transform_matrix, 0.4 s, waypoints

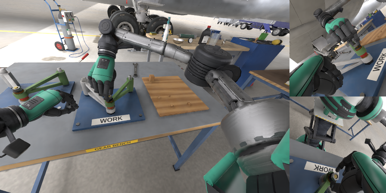R 502 -118 97, 0 2 -100, -82 58 1, 15, tips 15 26 125, 15 68 125, 7 43 74, -10 41 66, -22 39 59. L 532 10 56, 36 -47 -80, -48 65 -59, 0, tips 15 -41 123, 21 -51 125, 4 -50 125, -12 -51 122, -27 -53 110. Base. Head -31 30. Camera 169 -47 373, 63 -45 -64, -51 -86 11
right matrix: -0.578 -0.816 0.004 0.502 -0.816 0.578 0.017 -0.118 -0.016 0.007 -1.000 0.097; gripper: 0.015; thumb: 0.015 0.026 0.125; index: 0.015 0.068 0.125; middle: 0.007 0.043 0.074; ring: -0.010 0.041 0.066; little: -0.022 0.039 0.059
left matrix: -0.801 -0.477 0.361 0.532 -0.598 0.647 -0.473 0.010 -0.007 -0.595 -0.804 0.056; gripper: 0.000; thumb: 0.015 -0.041 0.123; index: 0.021 -0.051 0.125; middle: 0.004 -0.050 0.125; ring: -0.012 -0.051 0.122; little: -0.027 -0.053 0.110
base: 0.000 0.000 0.000
head: -0.543 0.517

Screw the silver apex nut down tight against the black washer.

right matrix: -0.006 -1.000 -0.002 0.502 -1.000 0.006 0.009 -0.118 -0.009 0.002 -1.000 0.095; little: -0.021 0.039 0.059
left matrix: -0.802 -0.477 0.360 0.532 -0.598 0.647 -0.474 0.010 -0.007 -0.595 -0.804 0.056; thumb: 0.015 -0.044 0.123; index: 0.021 -0.049 0.125; middle: 0.004 -0.050 0.124
